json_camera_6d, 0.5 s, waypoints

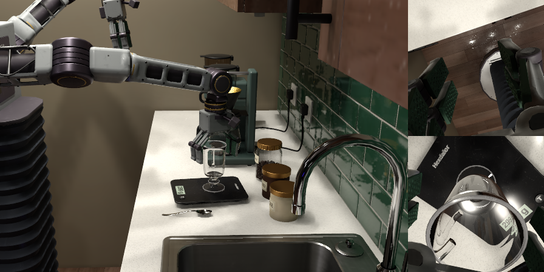R 32 65 1408, -1 95 31, -84 16 -51, 112. L -272 -305 1567, 15 94 30, 2 31 -95, 60. Camera 620, 1 -95 -31
{"right": {"position": [0.032, 0.065, 1.408], "rotation": [0.535, 0.266, -0.802, -0.845, 0.160, -0.511], "gripper": 0.112}, "left": {"position": [-0.272, -0.305, 1.567], "rotation": [0.988, -0.148, -0.031, 0.016, 0.306, -0.952], "gripper": 0.060}}

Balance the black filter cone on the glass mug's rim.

{"right": {"position": [0.029, 0.004, 1.381], "rotation": [0.554, 0.254, -0.793, -0.833, 0.172, -0.526], "gripper": 0.112}, "left": {"position": [-0.184, -0.266, 1.602], "rotation": [0.919, -0.368, -0.139, -0.024, 0.300, -0.954], "gripper": 0.060}}
